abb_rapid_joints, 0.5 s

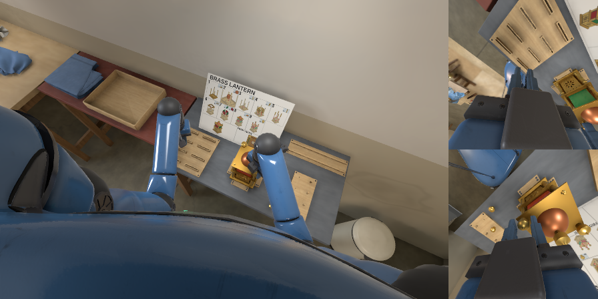R joints -30 2 107 0 -109 -111, 396 -35 190, 0 0 -100, 63 78 0, 31. L joints 13 4 104 0 -108 12, 450 298 189, 0 0 -100, 42 -91 0, 13. Torso joints 823. Base. Camera 91 16 948, 43 12 -89, 26 -97 0
T_ROB_R: MoveAbsJ [-29.6,2.2,106.5,0.3,-108.8,-111.2], vmax, fine, tool0;
T_ROB_R: g_MoveTo 31.3;
T_ROB_L: MoveAbsJ [12.5,4.4,103.8,0.0,-108.0,12.5], vmax, fine, tool0;
T_ROB_L: g_MoveTo 13.3;
Set_torso [822.9];
Set_base [0.0,0.0,0.0];

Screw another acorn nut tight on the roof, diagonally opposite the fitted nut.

T_ROB_R: MoveAbsJ [-29.7,2.1,106.7,0.1,-108.6,-159.2], vmax, fine, tool0;
T_ROB_R: g_MoveTo 20.3;
